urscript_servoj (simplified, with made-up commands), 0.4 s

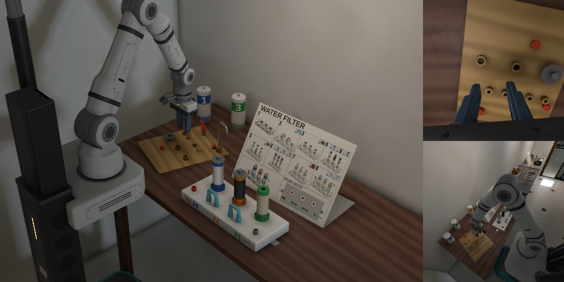R joints -11 31 123 0 27 12, 485 85 136, -1 0 -100, 0 100 0, 34. Torso joints 538. Base. Camera -796 -1515 1375, 56 63 -54, 75 -67 0
servoj([-0.1977, 0.5350, 2.1425, -0.0029, 0.4770, 0.2040])
rq_move(176)
set_torso([0.538])
set_base([0.000, 0.000, 0.0000])

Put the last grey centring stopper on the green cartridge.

servoj([-0.3762, 0.6702, 1.9989, 0.0022, 0.4852, 0.3771])
